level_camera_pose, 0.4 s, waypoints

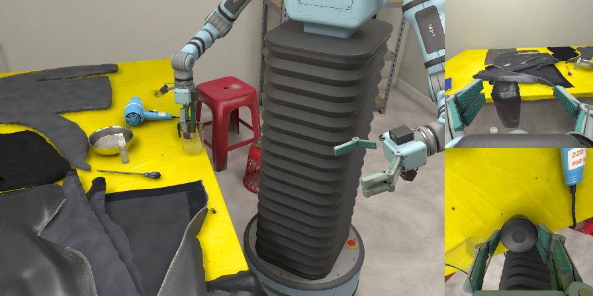R -134 711 1274, 0 100 0, 21 0 98, 66. L 252 492 685, -94 29 -17, -17 1 98, 120. Camera 758, -1 54 84, 100 1 0
R467678569500600500521500598066 L563623421406529483483501598120

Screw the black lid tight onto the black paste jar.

R467679569500600500521500598045
